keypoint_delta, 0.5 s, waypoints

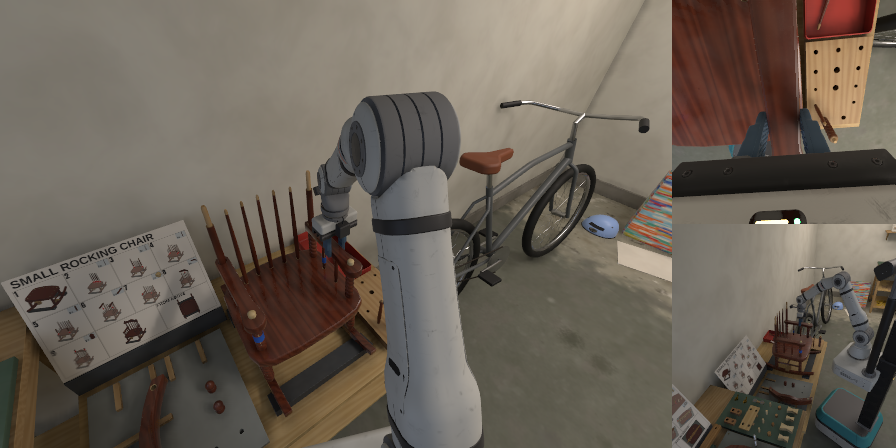R -3 577 588, 0 100 0, 82 0 57, 34. Base. Camera 907, 0 64 77, 100 0 0

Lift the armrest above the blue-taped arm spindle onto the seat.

R500444500527499520472499482 B500500500
